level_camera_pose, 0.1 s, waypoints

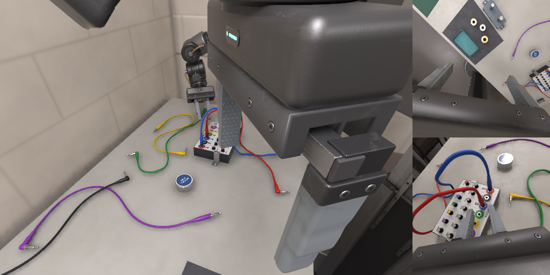R -14 442 737, 16 67 -72, -98 0 -21, 29. L 35 129 120, 0 100 0, -24 0 97, 110. Base. Camera 1358, -1 59 80, 100 2 0
R496610434516567428402500479029 L509532280500600500476500597110 B500500500

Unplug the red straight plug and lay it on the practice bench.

R496613432516567428402500479029
